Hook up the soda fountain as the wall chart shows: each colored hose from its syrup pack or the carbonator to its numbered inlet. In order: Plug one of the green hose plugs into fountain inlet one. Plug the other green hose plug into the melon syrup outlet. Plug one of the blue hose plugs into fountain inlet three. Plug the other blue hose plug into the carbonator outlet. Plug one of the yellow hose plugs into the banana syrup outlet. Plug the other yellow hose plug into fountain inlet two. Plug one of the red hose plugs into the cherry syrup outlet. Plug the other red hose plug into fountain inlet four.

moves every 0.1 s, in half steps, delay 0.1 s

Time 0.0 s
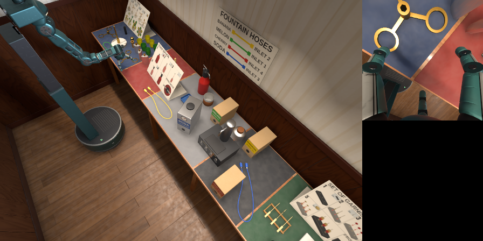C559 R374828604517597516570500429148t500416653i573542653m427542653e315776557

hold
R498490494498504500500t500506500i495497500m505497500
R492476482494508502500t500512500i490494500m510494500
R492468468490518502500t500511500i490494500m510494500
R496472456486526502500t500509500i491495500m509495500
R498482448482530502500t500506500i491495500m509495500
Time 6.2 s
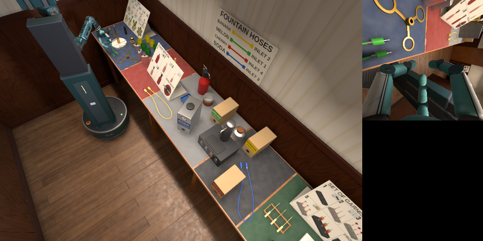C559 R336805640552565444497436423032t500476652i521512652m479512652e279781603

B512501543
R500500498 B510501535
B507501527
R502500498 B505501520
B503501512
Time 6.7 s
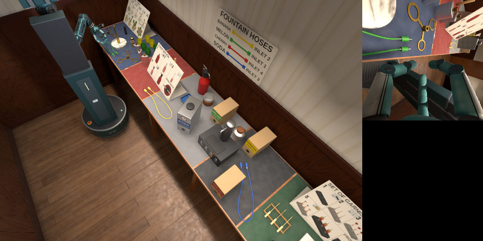C559 R323805652559565452509436424032t500476652i521512652m479512652e272781608

hold
hold
B500500500
R500506500e500506500
R500520500e500520500
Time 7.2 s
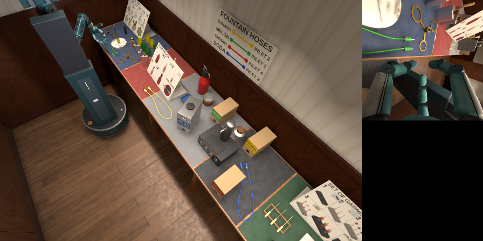C559 R321805654560565453510436424032t500476652i521512652m479512652e271781608

R500536500e500536500
R500548500e500544498
R500554500e498546496
R500550500e500544498
R500546500e500544500
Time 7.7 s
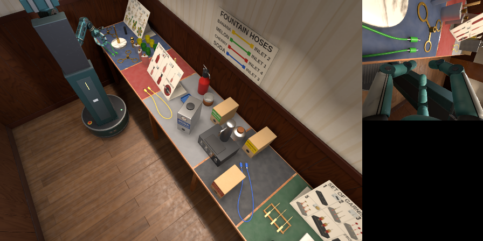C559 R321815654560565453510436424032t500476652i521512652m479512652e271790608

R500542500e500544500
R500542500e500544500
R500542500e500544500
R500534500e500542504
R500518500e502532506
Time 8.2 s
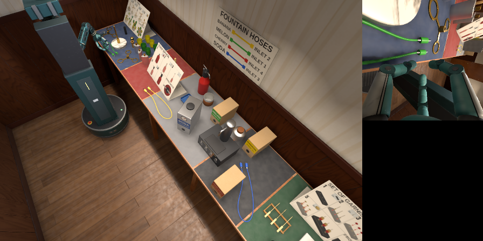C559 R321827654560565453510436424032t500476652i521512652m479512652e271802608

hold
hold
hold
hold
R500500500
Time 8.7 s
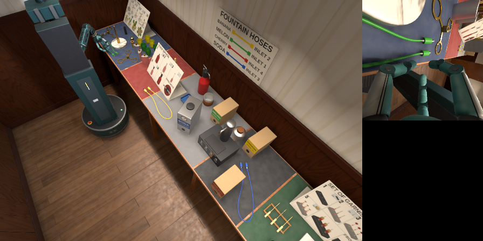C559 R321829654560565453510436424032t500476652i521512652m479512652e271806609

R504494500502506494500
R508486502506514488500
R510482504508520484500
R510480504510524480500
R508482504512526478500
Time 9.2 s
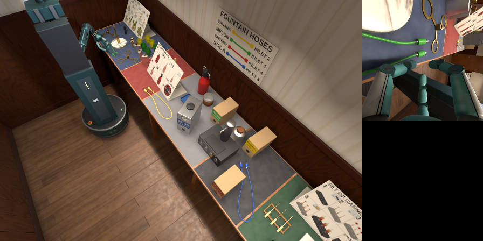C559 R323826654561561449496439421032t500476652i521512652m479512652e271806610

R506486504514528480500
R506492506512528482500
R508496508512530482500
R514502510512530484500
R520510508512528486500
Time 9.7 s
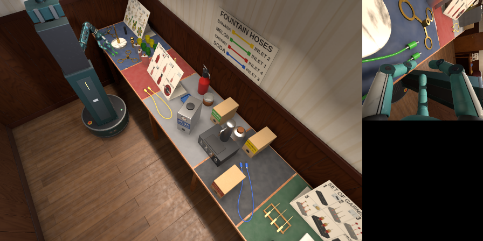C559 R325824655556557440465451420032t500476652i521512652m479512652e272805614

R522524500510522490500
R518534492506512494500
R512526492502506496500
R504512496
hold
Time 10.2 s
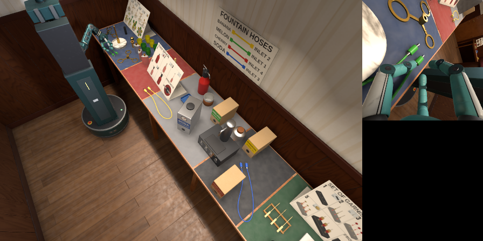C559 R330829655551557436450459424032t500476652i521512652m479512652e273804616

hold
hold
hold
R508510488
R516522478
R520528474
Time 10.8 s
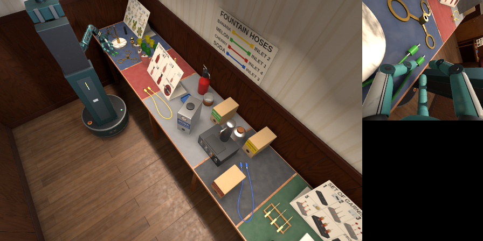C559 R330831653552557436450459424032t500476652i521512652m479512652e273804615

R520528476500500498500
R518528478
R516526482
R508520488
R504514494
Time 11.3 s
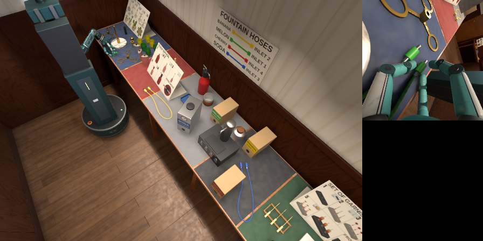C559 R335838648552556436450459424031t500477652i521512652m480512652e273805610

R500512496
R500512496498500502500t500503501i496498500m503499501
hold
Rt500502501i496498500m502499501
Rt500503498i493496496m505497497
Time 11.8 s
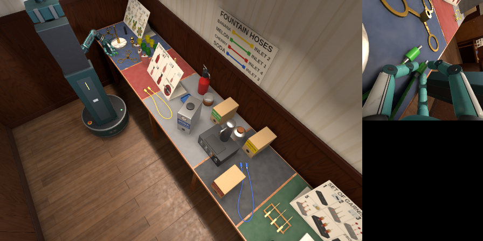C559 R335838647552556436450459424022t500481651i518510652m484509652e273805610

Rt500515492i478487486m521488487
Rt500525484i469482475m532482475
Rt500525485i476486480m531482475
Ri477487482
R500502500t500525485m531482475
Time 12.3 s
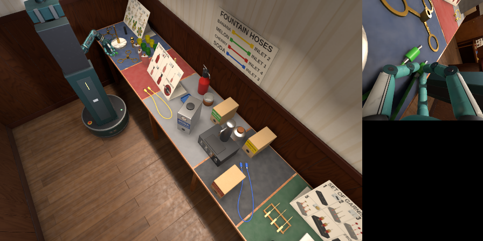C559 R335839647552556436450459424012t500483650i508505647m486508650e273806610

R500494500
R500482500
R500470500i480488484m531481475
R500460500t500520488i488493491m525484481
R500454500t500516492i493496496m520487486
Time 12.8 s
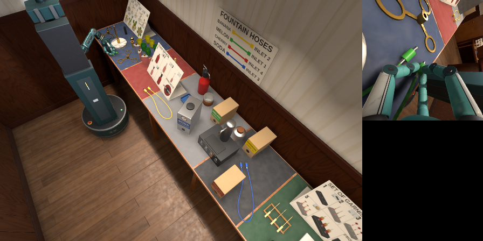C559 R335834647552556436450458424010t500483650i506503646m486508650e273805610

R500462500m520486486
R500482500m520486486
Ri494496496m519486486
Rt500516492i494496497m519486487
Rt500515492i495497497m518486487
R498486500t499519489i490494494m523483483
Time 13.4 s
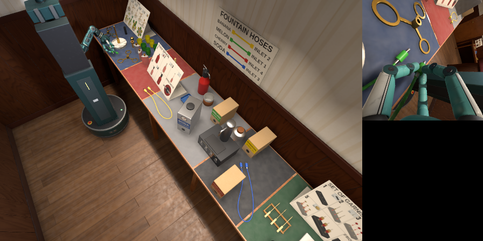C559 R335828647552556436450458424010t500483651i506503646m486508650e274805611

R498460500t499521488i489493492m524482481
R498432498502500500500t499521488m524482481
R498410496t499521488m524481481
R496400492502500496500t499521488i489493493m524481481
R492396490500502490500t499524485i486491490m527479477
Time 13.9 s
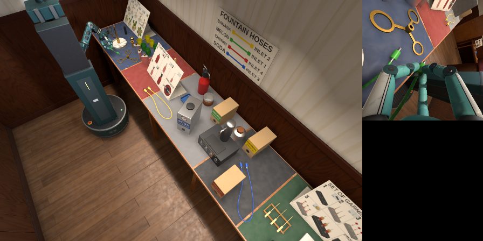C559 R335815647552557436451459423010t500483650i506503646m486508650e275804614

R488398488500504486500t499527482i482489486m530477472
R488398486498504482500t499529480i479487483m533476468
R488396484496504480500t499529480i480488483m533476468
R488398484496504480500t499529480i480488483m533476468
R490398486494504480500t499529480m533476468
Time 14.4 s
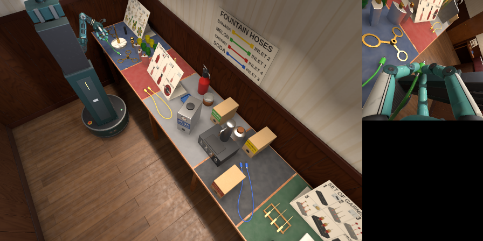C559 R332788643558550436445466424009t500484650i505503646m486508650e276801624

R492398486492506478500t499529480i481488484m533475468
R494398486492506478500t499529480i481488484m533475468
R494398488490504480500t499529479m533475467
R494398488488504478500t499530479m533475467
R494398486488506478500t499530480i481489485m533475467
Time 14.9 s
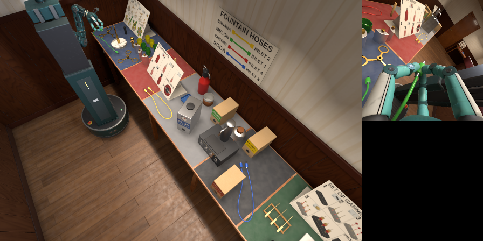C559 R330760639564535431436473428009t500484650i505503646m486508650e276795638

R494398484486506476500t499529480m533475467
R494398482484506476500t499530479i482489485m533475466
R494400482482504476500t499530479m533474466
R492398480482504476500t499530479i482489486m533474466
R494404482484504482500t499530479i482489486m533474466
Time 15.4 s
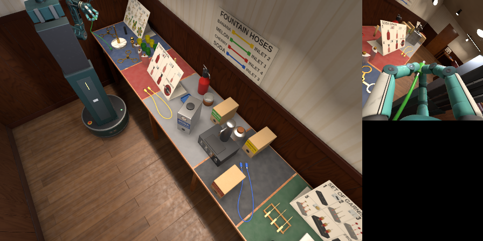C559 R329733635565512425428478434009t500484650i505503646m486508650e276786651

R496412486490504490500t499530479i483489486m533474466
R498434492494502496500t499528481i485491489m531475469
R498466498t499523485i492495495m526477476
R500492500t499522487i494496497m524478479
Rt499522487i495496497m524477478
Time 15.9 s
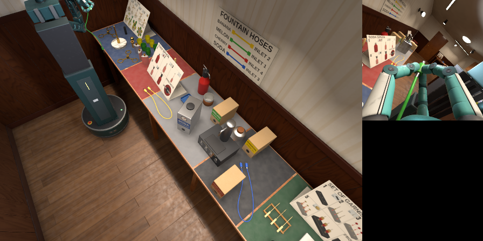C559 R328714632564500423425479437009t500484650i505503646m486508650e277775661

Rt499522487i495496497m524477478
Rt499522487m524477478
R500500500t499523486m524477478
Rt499523486i495496497m524477477 B497500500
Rt498523486i495496497m524477477 B493500501
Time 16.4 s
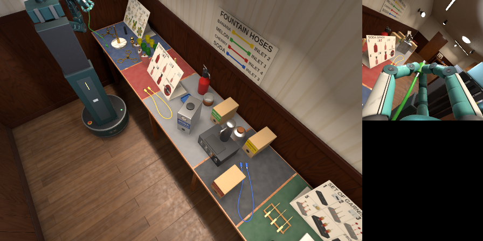C559 R328713632564500423425479437010t500484650i506503646m486508650e277775661

Rt498523486i495497497m524476477 B489500501
Rt498523486m524476477 B486500502
Rt498523486i496497498m524476477 B482500502
Rt498523486i496497498m524476477 B477500503
Rt498523486i496497498m525476477 B474500503
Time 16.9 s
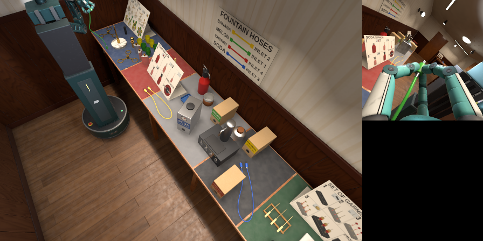C559 R330713627565500424425479437010t500484650i506503646m486508650e279775656

Rt498523485i496497498m525476476 B471500504
Rt498523485i497497498m525476476 B467500504
Rt498523485m525475476 B463500504
Rt498523485m525475476 B460500504
Rt498523485i497498499m525475476 B457500505
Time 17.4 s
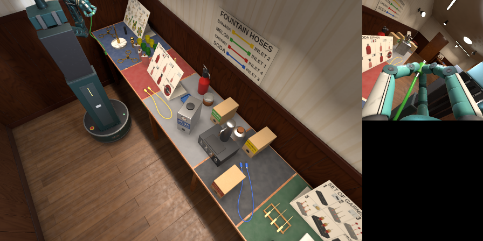C559 R338713613565500424426479436010t500484650i506503646m486508650e286775641

Rt498524485m525475476 B453500505
Rt498524485i498498499m525475476 B450500505
Rt498524485i498498499m525475475 B448500505
Rt498524485i498498499m525475475 B445500506
Rt498524485m525474475 B442499506
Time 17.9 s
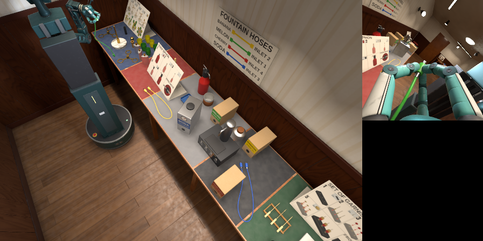C559 R350713592567500425427479435010t500484650i506504646m486508650e298775620

Rt498524485i498498500m525474476 B439499506
Rt498524485i498498500m525474475 B438500505
Rt498524485i498498500m525474475 B435500505
Rt498524485i497497498m525475475 B433499507
Rt498524485i497497498m525475475 B430499507
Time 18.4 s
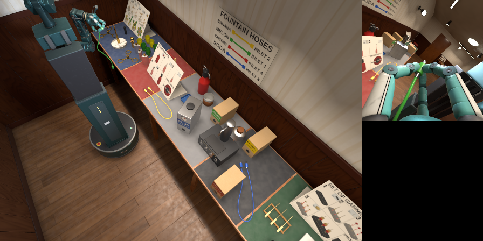C559 R365713566568500427429479433011t500484650i507504648m486508650e313775592

Rt498524485i497497498m525475475 B429500505
Rt498524485i497497498m525475475 B427500505
Rt498524485i497497498m525475475 B426499508
Rt498524485i497497498m525475475 B425499509
Rt498524485i497497498m525475476 B423499507
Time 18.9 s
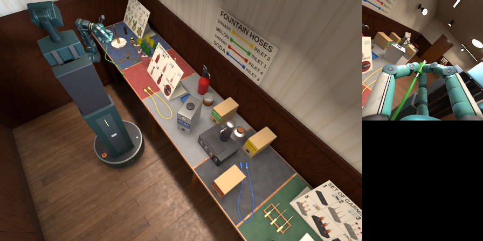C559 R384713535570500429430479431011t500484650i507504647m486508650e331775560

Rt498524485i497497498m525475476 B422500506
Rt498524485i497497498m525475476 B422500506
Rt498524485i497497498m525475476 B422499508
Rt498524485i497497498m525475476 B421499509
Rt498524485i497497498m525475476 B421499507
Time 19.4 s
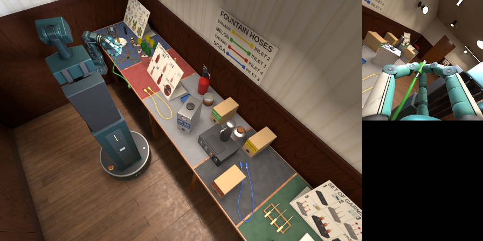C559 R406713503572500431432479430011t500484650i507504647m486508650e352775526

Rt498524485i497497498m525475476 B422500506
Rt498524485i497497498m525475476 B422500507
Rt498524485i497497498m525475476 B422499508
Rt498524486i497497498m525475476 B423499508
Rt498524486i497497498m525475476 B424500506
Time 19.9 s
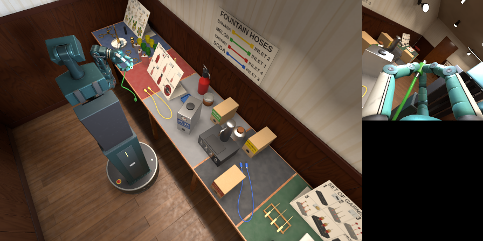C559 R426713473574500432434479428011t500484650i507504647m486508650e374775492

Rt498524485i497497498m525475476 B425500506
Rt498524485i497497498m525475476 B426499508
Rt498524485i497497498m525475476 B427499508
Rt498524485i497497498m525475476 B428500506
Rt498524485i497497498m525475476 B430500505
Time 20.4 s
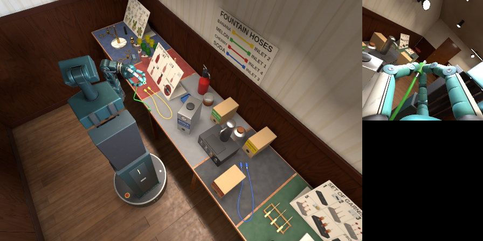C559 R451713440576500435436479426011t500484650i507504647m486508650e396775460

Rt498524485i497497498m525475476 B432499507
Rt498524485i497497498m525475476 B435499507
Rt498524485i497497498m525475476 B437500505
Rt498524485i496496498m525475476 B440500504
Rt498524485i496496497m525475476 B442500506
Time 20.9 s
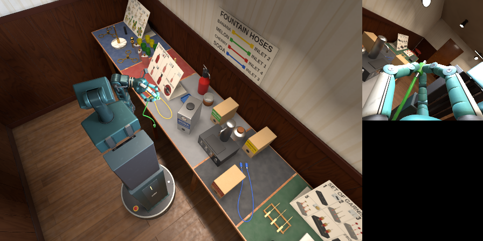C559 R472713413577500436438479425011t500484650i507504647m486508650e416775432

Rt498524485i497496497m525475476 B444499506
Rt498524485i497496497m525475476 B448500506
Rt498524485i496496498m525475476 B451500504
Rt498524485i496496498m525475476 B453500504
Rt498524485i496496498m525475476 B456500505
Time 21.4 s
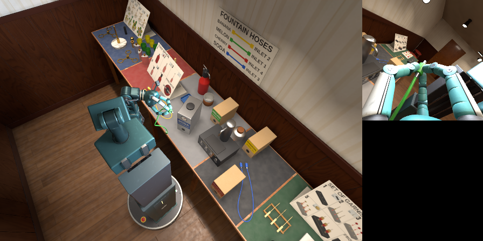C559 R489713391578500438439479423011t500484650i507504647m486508650e433775410

Rt498524485i497496497m525475476 B460500504
Rt498524485i497496497m525475476 B464500504
Rt498524485i497496497m525475476 B467500504
Rt498524485i497496498m525475476 B470500503
Rt498524485i497496498m525475476 B474500502
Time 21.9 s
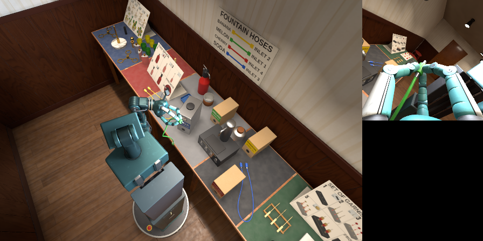C559 R502713376579500439440479423011t500484650i507504647m486508650e446775394

Rt498524485i497496498m525475476 B478500502
Rt498524485i497496498m525475476 B481500502
Rt498524485i497496498m525475476 B485500502
Rt498524485i497496498m525475476 B489500501
Rt498524485i497496498m525475476 B493500501
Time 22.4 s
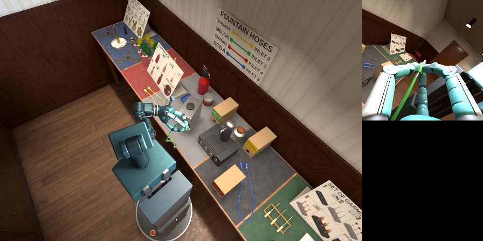C559 R509713368580500440441479422011t500484650i507504647m486508650e452775385

Rt498524485i497496498m525475476
Rt498524485i497496498m525475476
Rt498524485i497496498m525475476
Rt498524485i497496498m524475476
Rt498524485i497496498m524475476
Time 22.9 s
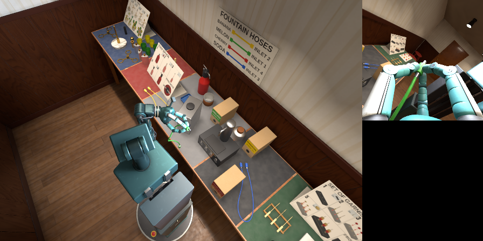C559 R510713367580500440441479422011t500484650i507504647m486508650e453775384

Rt498524485i497496498m524475476
Rt498524485i497496498m524475476
Rt498524485i497496498m524475476
Rt498524485i497496498m524475476
Rt498524485i497496498m524475476
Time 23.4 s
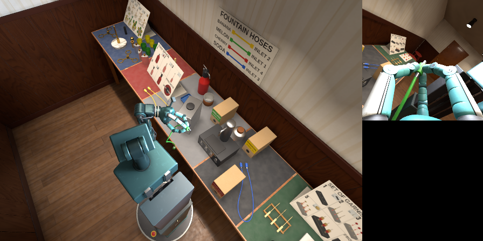C559 R510713367580500440441479422011t500484650i507504647m486508650e453775384

Rt498524486i497496498m524475477
Rt498524486i497496498m524475477
Rt498524485i497496498m524475476
Rt498524485i497496498m524475476
Rt498524485i497496498m524475476
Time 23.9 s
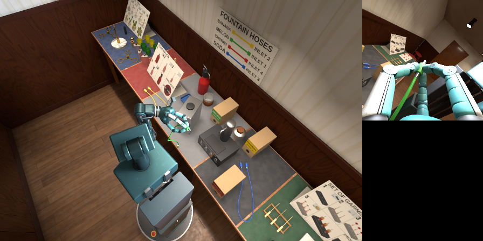C559 R510713367580500440441479422011t500484650i507504647m486508650e453775384

Rt498524486i497496498m524475477
Rt498524486i497496498m524475477
Rt498524485i497496497m524475476
Rt498524485i497496497m524475476
Rt498524485i497496498m524475477
